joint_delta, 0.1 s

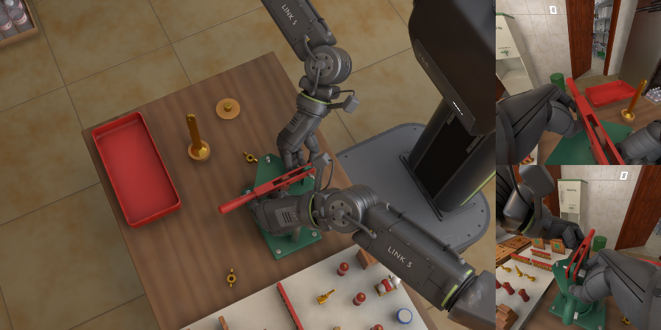R joints 100 37 -105 135 38 -57 130, 425 30 190, 0 62 -79, 100 0 0, 3, tips 13 30 103, 13 53 104, 6 37 59, -8 34 53, -18 33 48. L joints 101 47 -107 120 51 -39 107, 517 39 188, 0 -61 -79, -100 0 0, 0, tips 13 -31 104, 13 -50 105, 6 -37 60, -8 -34 53, -18 -33 49. Torso joints 645. Base. Camera 664 347 1148, -14 -36 -92, -90 43 -3

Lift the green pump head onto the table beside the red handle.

R502497501494505501498497t508543467i512455463m500500497r500500498l501500498 L504499500498508501495499t509456464i512543461m500500498r500500499l501500499 B500500500
